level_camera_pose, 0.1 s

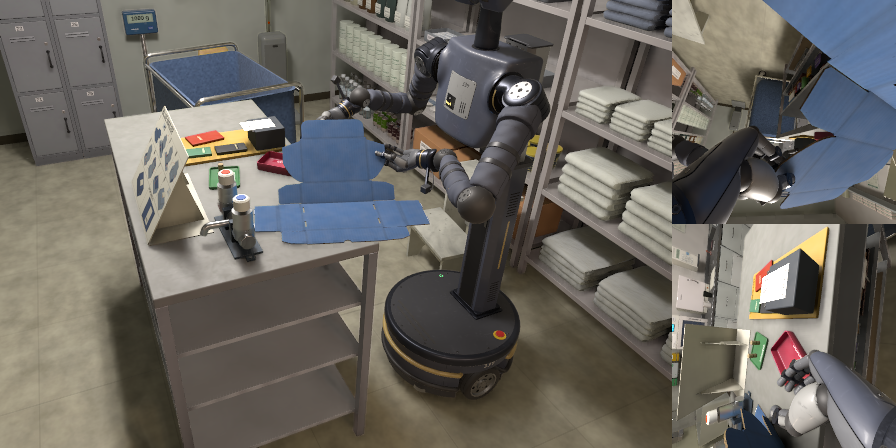R -67 766 1744, -48 4 -88, -62 69 37, 28, tips 15 26 124, 21 68 126, 4 69 125, -13 69 122, -27 71 109. L 153 792 1619, -94 -27 21, 7 -74 -66, 0, tips 16 -38 124, 22 -50 125, 4 -50 124, -12 -49 122, -28 -49 110. Base. Camera 1748, 1 55 84, 100 -2 0
R483692686452504412438569537028t500500500i500500500m500500500r500500500l500500500 L538698655406473521507426434000t500500500i500500500m500500500r500500500l500500500 B500500500

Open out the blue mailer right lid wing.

R483692686452504412438569537027t500500501 L531698655404473504518426436000t505464481i496522489m501507496r501506497
